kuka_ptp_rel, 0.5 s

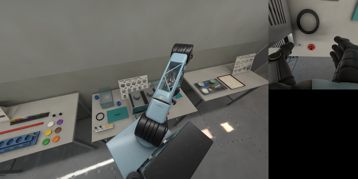R joints 65 63 -11 109 40 12 4, 207 -558 123, -3 0 -100, -39 -92 1, 132, tips 0 -79 175, 30 76 178, 0 76 178, -30 76 178. Torso joints 752. Base. Camera -1 156 1158, 49 -39 -78, -62 -79 0

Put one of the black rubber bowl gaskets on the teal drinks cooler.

PTP_REL {A1 -8.11, A2 2.44, A3 -6.41, A4 -2.93, A5 15.13, A6 6.04, A7 22.68}
GRIP(132.3)
